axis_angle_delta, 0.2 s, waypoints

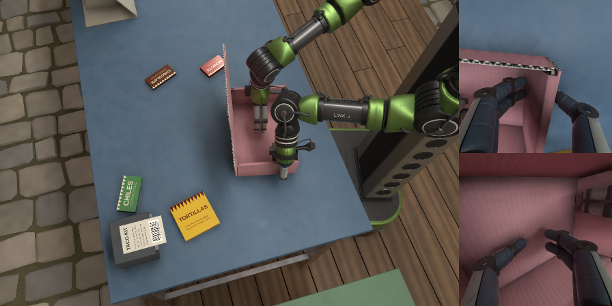R 441 69 29, -2 51 -86, -4 86 51, 28, tips 0 -23 145, 12 22 147, -12 22 146. L 383 213 34, 0 -4 -100, -7 100 -4, 27, tips 0 23 145, 12 -21 146, -12 -21 146. Base. Camera 532 677 1105, 0 -43 -90, -100 -1 0

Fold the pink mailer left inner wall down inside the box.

right position: -0.3 -0.1 -1.2; rotation: 0.66 0.69 0.28 0.4; gripper: 5.7; thumb: 0.0 -2.9 0.3; index: 0.0 0.0 0.0; middle: 0.0 0.0 0.0
left position: -0.1 0.5 -0.4; rotation: -0.99 -0.07 0.12 4.2; gripper: 0.5; thumb: 0.0 -2.3 -1.0; index: 0.0 1.7 -0.6; middle: 0.0 1.6 -0.6
base: 0.0 0.0 0.0
